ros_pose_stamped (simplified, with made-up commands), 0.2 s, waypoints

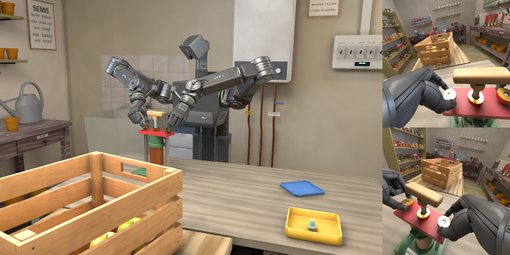R 562 -21 1042, 1 50 -87, 100 0 1, 11, tips 12 22 104, 13 54 106, 6 38 52, -9 36 47, -18 35 42. L 571 89 1042, 18 -46 -87, -94 -35 -2, 11, tips 14 -21 104, 13 -52 106, 5 -38 52, -8 -34 48, -18 -34 44. Base. Camera 1689 730 1302, -88 -43 -20, -43 90 1
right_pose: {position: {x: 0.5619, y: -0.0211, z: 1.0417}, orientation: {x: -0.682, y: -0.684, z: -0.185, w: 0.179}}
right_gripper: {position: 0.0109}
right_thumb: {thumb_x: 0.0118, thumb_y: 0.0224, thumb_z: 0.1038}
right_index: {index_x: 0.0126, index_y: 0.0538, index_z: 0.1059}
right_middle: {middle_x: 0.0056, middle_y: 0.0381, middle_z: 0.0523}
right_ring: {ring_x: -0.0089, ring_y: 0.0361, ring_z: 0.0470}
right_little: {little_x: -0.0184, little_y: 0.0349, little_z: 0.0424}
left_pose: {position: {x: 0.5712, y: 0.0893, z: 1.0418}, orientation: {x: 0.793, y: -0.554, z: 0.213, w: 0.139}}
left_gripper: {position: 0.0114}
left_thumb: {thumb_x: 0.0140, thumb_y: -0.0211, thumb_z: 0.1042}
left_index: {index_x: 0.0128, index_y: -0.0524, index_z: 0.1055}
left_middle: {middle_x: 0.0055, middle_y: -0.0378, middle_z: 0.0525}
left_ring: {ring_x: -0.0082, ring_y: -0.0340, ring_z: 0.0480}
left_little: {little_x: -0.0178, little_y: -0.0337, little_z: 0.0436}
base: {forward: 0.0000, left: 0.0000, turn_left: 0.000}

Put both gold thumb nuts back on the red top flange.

right_pose: {position: {x: 0.5619, y: -0.0211, z: 1.0437}, orientation: {x: -0.799, y: -0.542, z: -0.220, w: 0.137}}
right_gripper: {position: 0.0000}
right_thumb: {thumb_x: 0.0139, thumb_y: 0.0329, thumb_z: 0.1010}
right_index: {index_x: 0.0151, index_y: 0.0374, index_z: 0.1005}
right_ring: {ring_x: -0.0091, ring_y: 0.0364, ring_z: 0.0469}
right_little: {little_x: -0.0181, little_y: 0.0349, little_z: 0.0424}
left_pose: {position: {x: 0.5712, y: 0.0893, z: 1.0418}, orientation: {x: 0.675, y: -0.692, z: 0.183, w: 0.176}}
left_gripper: {position: 0.0000}
left_thumb: {thumb_x: 0.0138, thumb_y: -0.0360, thumb_z: 0.1005}
left_index: {index_x: 0.0152, index_y: -0.0376, index_z: 0.1005}
left_middle: {middle_x: 0.0055, middle_y: -0.0378, middle_z: 0.0524}
left_ring: {ring_x: -0.0083, ring_y: -0.0341, ring_z: 0.0477}
left_little: {little_x: -0.0174, little_y: -0.0337, little_z: 0.0437}
base: {forward: 0.0003, left: -0.0005, turn_left: 0.001}
